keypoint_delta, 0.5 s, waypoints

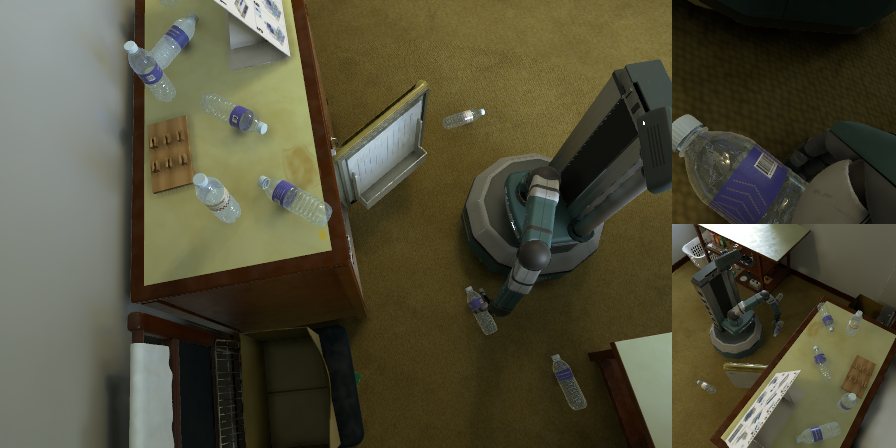R 403 1967 313, -54 83 -11, 78 55 30, 54, tips 16 13 124, 21 82 125, 4 82 125. Base. Camera 2001, -11 93 35, 99 12 0

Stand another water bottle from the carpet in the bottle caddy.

R499469501512508504489492494t502533493i499478497m500489498 B500500500
